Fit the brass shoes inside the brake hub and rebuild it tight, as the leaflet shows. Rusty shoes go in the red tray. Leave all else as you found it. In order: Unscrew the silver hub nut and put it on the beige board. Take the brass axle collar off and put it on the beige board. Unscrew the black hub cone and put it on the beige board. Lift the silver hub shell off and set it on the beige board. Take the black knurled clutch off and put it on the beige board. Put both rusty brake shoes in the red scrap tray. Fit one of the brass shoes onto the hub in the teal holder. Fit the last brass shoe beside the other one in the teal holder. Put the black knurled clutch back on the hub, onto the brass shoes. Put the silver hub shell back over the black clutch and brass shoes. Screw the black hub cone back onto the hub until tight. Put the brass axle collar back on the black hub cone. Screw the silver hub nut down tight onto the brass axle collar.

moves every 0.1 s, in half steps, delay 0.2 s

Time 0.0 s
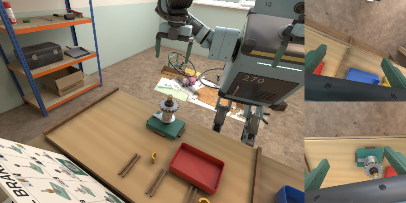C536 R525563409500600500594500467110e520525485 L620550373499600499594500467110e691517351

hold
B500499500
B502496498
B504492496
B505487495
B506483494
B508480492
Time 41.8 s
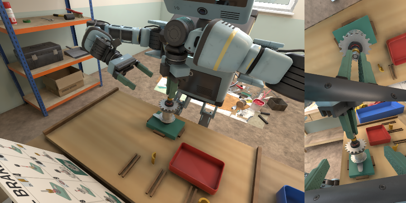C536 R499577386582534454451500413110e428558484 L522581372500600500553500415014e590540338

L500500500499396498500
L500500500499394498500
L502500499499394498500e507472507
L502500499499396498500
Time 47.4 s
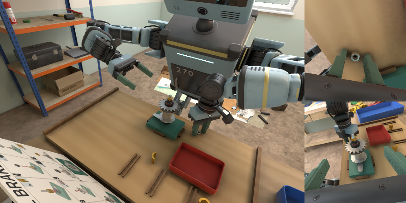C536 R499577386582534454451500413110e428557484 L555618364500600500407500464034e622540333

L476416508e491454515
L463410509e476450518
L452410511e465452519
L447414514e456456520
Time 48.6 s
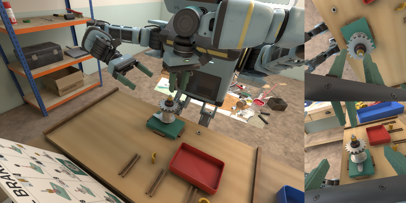C536 R498577386582534454451500413110e428557484 L525574372500600500407500464034e597518346

L496546500
L500542500
L500530500
L500514500
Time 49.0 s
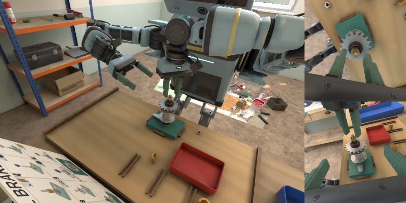C536 R499577386582534454451500413110e428557484 L523583372500600500407500464034e594521344

hold
hold
L500500500500500500466
hold
hold
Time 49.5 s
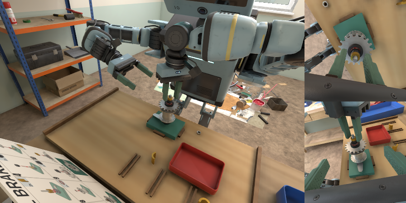C536 R499577386582534454451500413110e428557484 L523584372500600500407500464034e594522344

hold
L501496502
L500480500
L500460500500504500500
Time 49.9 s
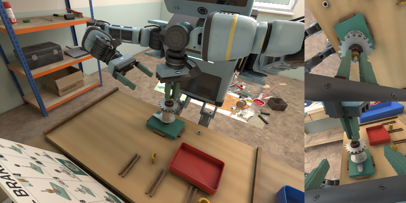C536 R499577386582534454451500413110e428557484 L523584372500600500407500464017e594522344

L506448499500520500500
L515448493500536500500
L529466487500548500500
L544490480502556499500
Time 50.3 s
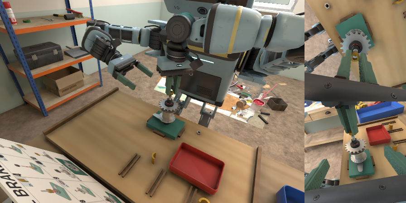C536 R499577386582534454451500413110e428557484 L524576372500600500404500474017e597520345

L563518473502570499500e559530470
L576540467500586500500e572544465
L579558468501598502500e577558464
L574566468503602501500
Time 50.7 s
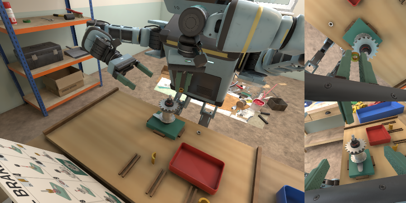C536 R498577386582534454451500413110e428557484 L534576367500600500402500521017e609526339

L571572470502602499500
L565578472500602500500
L560584475500602500500e565564488
L555586478501600502500e559556496
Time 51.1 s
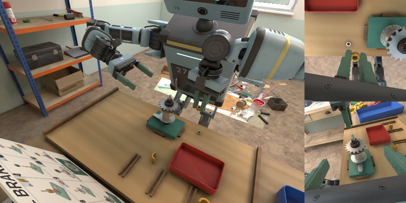C536 R499577386582534454451500413110e428558484 L550590360500600500443500582017e625541333

L543588483501596502500e550556497
L532584487501588502500e538552500
L517566494500562500500e516536499
L506546499500534500500
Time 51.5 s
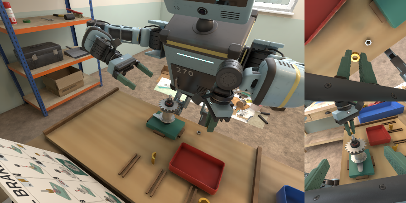C536 R499577386582534454451500413110e428557485 L561609355500600501512499599017e635553332

L500530500500514500500
L500518500
L500510500
hold
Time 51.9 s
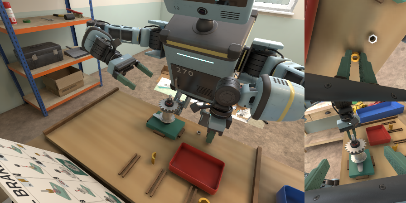C536 R498577386582534454451500413110e428558484 L562619355500600500535499594017e636557332

hold
hold
L500502500500500500519
hold
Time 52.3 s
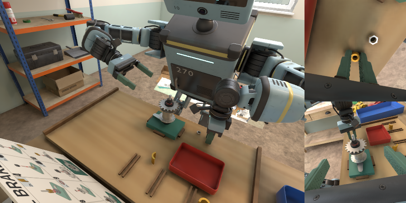C536 R499577386582534454451500413110e428558484 L562619355500600500535500594017e636557332

hold
hold
L500488500500504500500
L500468500500510500500
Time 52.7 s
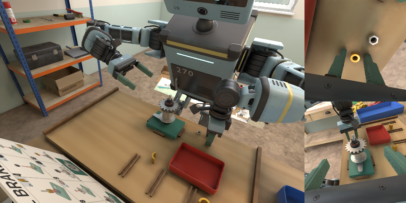C536 R499577386582534454451500413110e428558484 L563619355500600500535500594036e636557332

L492446503500530500500
L481426507500562500500
L468414513501586502500e465456501
L457412517501594502500e451454500
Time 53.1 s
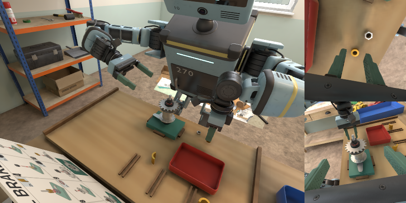C536 R499577386582534454451500413110e428558484 L561609356500600500557500582036e634553332

L448414523500598500500e436460500
L440418525500598500500e426466501
L437426527502598499500e423466505
L432430528503598501500
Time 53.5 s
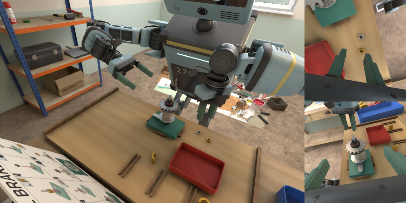C536 R499577386582534454451500413110e428558484 L550590360500600500597500525036e621544332

L427436531501598502500
L422442534501598502500e412470522
L425458535500590500500e421462528
L434480529500576500500e431476526
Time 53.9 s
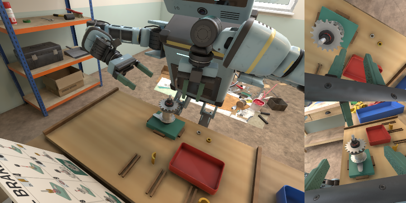C536 R499577386582534454451500413110e428558484 L534576367500600501588500453036e603538335

L450506522501562502500
L468528513501554502500
L484544508499540503500
L495552503
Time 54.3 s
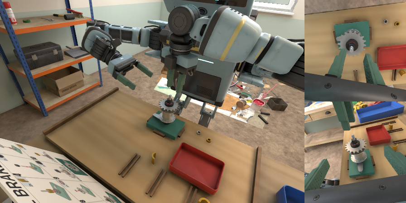C536 R498577386582534454451500413110e428558484 L523576372501600501555500417036e591537339

L500548500500504500500
L502536499
L500522500
hold
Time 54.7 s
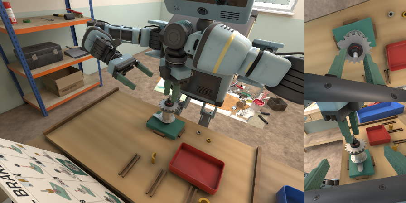C536 R499577386582534454451500413110e428558484 L523585372501600500548500412036e590543337

L500502500
hold
hold
L500500500500500500464
hold
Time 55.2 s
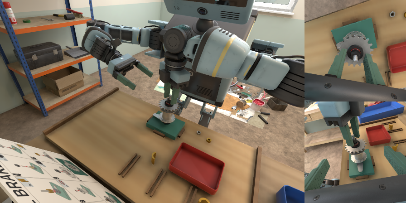C536 R499577386582534454451500413110e428558484 L523587372500600500548500412036e590544337

hold
hold
hold
hold
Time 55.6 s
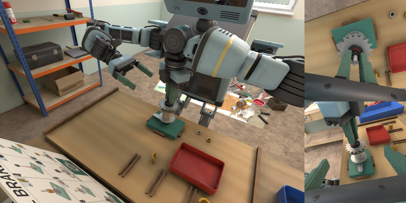C536 R499577386582534454451500413110e428558484 L523587372500600500548500412016e590544337

L500500500500476500500
L500500500500436500500e502484503
L500500500500404500500
L500500500499394498500
L500500500499394498500e506474506
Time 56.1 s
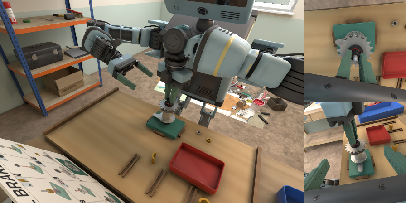C536 R499577386582534454451500413110e428557484 L523587372500600501579500439016e591541337

L500500500497394499500
L500500500497394499500
L502500499499394498500
L502500499499394498500
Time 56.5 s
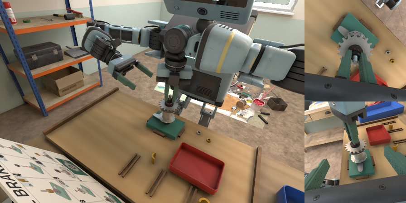C536 R499577386582534454451500413110e428558484 L522587373500600500599500513016e592536339

L502500499499394498500e505472508
L502500499499394498500
L502500499499394498500
L502500499499396498500
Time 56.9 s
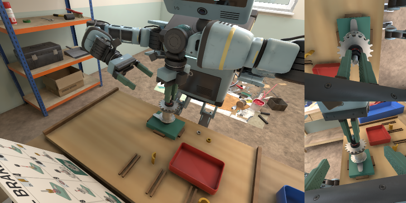C536 R498577386582534454451500413110e428558484 L522586372499600500560500580016e593531340

L502500499499396498500e504468514
L502500499501394497500
L502500499501394497500
L502498499499394498500
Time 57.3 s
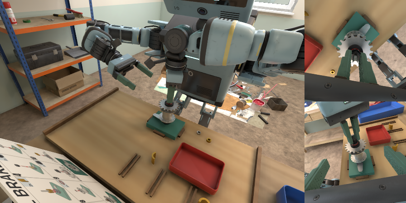C536 R499577386582534454451500413110e428558484 L522586372499600500487500599016e594525343

L502498499499394498500e502466518
L502498499499394498500
L502498499499394498500
L502498499501394497500e500466523
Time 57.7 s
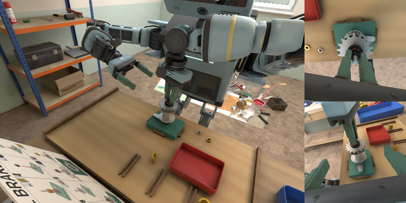C536 R499576386582534454451500413110e428557484 L522586372499600500420499560016e594519346

L502498499501394497500
L502498499499396498500
L502498499499398498500e498482515
L502498499499418498500
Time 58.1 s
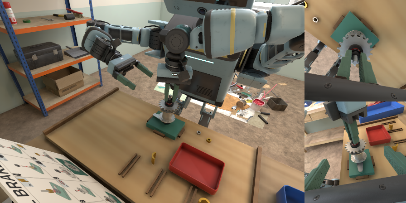C536 R499577386582534454451500413110e428558484 L522586372499600500401499486016e595512351

L500498500499458498500e499498503
hold
hold
L500498500500500500500
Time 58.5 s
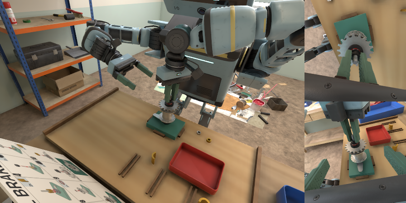C536 R499577386582534454451500413110e428558484 L522586372499600500413499451016e594511352

L500498500500500500512
hold
hold
hold
L500502500500520500500e498522482
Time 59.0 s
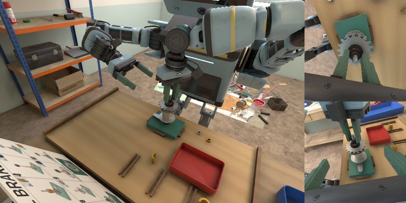C536 R499577386582534454451500413110e428558484 L522586372499600500413499451028e595511352

L500502500500562500500e499560456
L502502499500596500500
L501502497500606500500
L498498501500608500500
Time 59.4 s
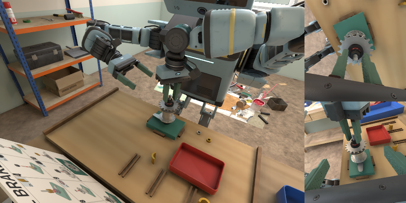C536 R499577386582534454451500413110e428558484 L522586372499600500402499479028e594520345

L498500501500608500500
L500500500501608502500
L500502500501608502500
L500500500500608500500
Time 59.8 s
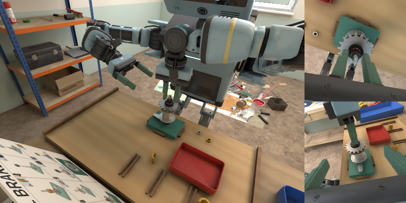C536 R499577386582534454451500413110e428558484 L522586372500600500417500556028e594527342

L501500502500608500500e496520493
L501500502500608500500
L500500500500608500500e498510497
L499500498501608502500
